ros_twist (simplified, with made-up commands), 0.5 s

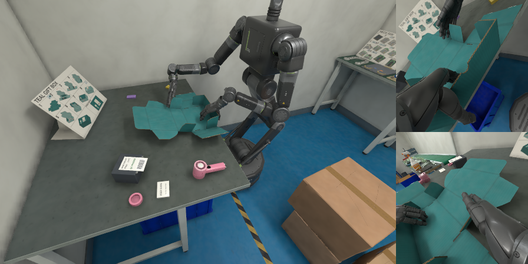R 478 -128 876, -47 59 -65, 85 50 -16, 30, tips 55 104 74, 27 143 97, 5 153 102, -18 145 98, -37 116 93. L 331 61 819, -1 1 -100, -88 47 2, 94, tips 16 8 123, 21 -104 125, 5 -97 126, -13 -107 122, -28 -104 102. Base. Camera 735 919 1569, -25 -69 -68, -94 33 2

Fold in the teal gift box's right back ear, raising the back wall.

right_twist: {linear: {x: -0.074, y: -0.030, z: -0.015}, angular: {x: -0.11, y: -0.51, z: 0.44}}
right_gripper: {position: 0.030}
right_thumb: {thumb_x: 0.000, thumb_y: 0.000, thumb_z: 0.000}
right_index: {index_x: 0.000, index_y: 0.000, index_z: 0.000}
right_middle: {middle_x: 0.000, middle_y: 0.000, middle_z: 0.000}
right_ring: {ring_x: 0.000, ring_y: 0.000, ring_z: 0.000}
right_little: {little_x: 0.000, little_y: 0.000, little_z: 0.000}
left_twist: {linear: {x: 0.000, y: -0.001, z: 0.001}, angular: {x: 0.00, y: 0.00, z: 0.00}}
left_gripper: {position: 0.096}
left_thumb: {thumb_x: 0.000, thumb_y: 0.000, thumb_z: 0.000}
left_index: {index_x: 0.000, index_y: 0.000, index_z: 0.000}
left_middle: {middle_x: -0.002, middle_y: -0.018, middle_z: -0.002}
left_ring: {ring_x: 0.000, ring_y: 0.000, ring_z: 0.000}
left_little: {little_x: 0.000, little_y: 0.000, little_z: 0.000}
cmd_vel: {linear: {x: 0.000, y: 0.000}, angular: {z: 0.000}}
